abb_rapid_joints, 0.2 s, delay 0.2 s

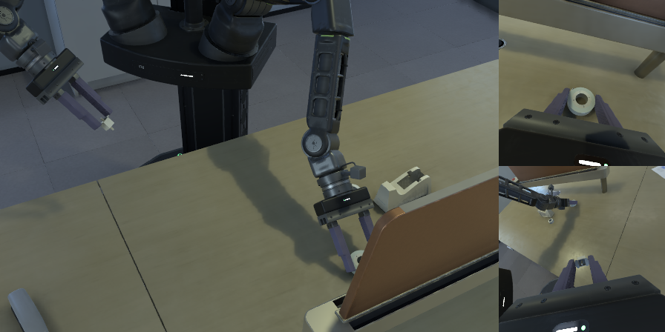R joints -22 39 -18 85 40 64 -91, 565 32 234, -4 69 -72, 98 -13 -18, 30. L joints 47 45 10 93 27 -29 -43, 595 622 25, 58 53 -62, 67 -74 0, 57. Torso joints 528. Camera 1389 619 920, -73 -23 -65, -31 95 1
T_ROB_R: MoveAbsJ [-21.6,38.7,-18.5,84.6,40.2,64.0,-91.1], vmax, fine, tool0;
T_ROB_R: g_MoveTo 30.2;
T_ROB_L: MoveAbsJ [47.1,45.3,10.2,93.2,27.2,-28.6,-43.0], vmax, fine, tool0;
T_ROB_L: g_MoveTo 56.7;
Set_torso [527.6];

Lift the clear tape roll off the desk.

T_ROB_R: MoveAbsJ [-22.5,40.9,-17.8,83.0,40.5,63.2,-90.5], vmax, fine, tool0;
T_ROB_R: g_MoveTo 0.0;
T_ROB_L: MoveAbsJ [46.1,38.7,11.6,101.6,25.2,-29.8,-46.9], vmax, fine, tool0;
T_ROB_L: g_MoveTo 46.8;
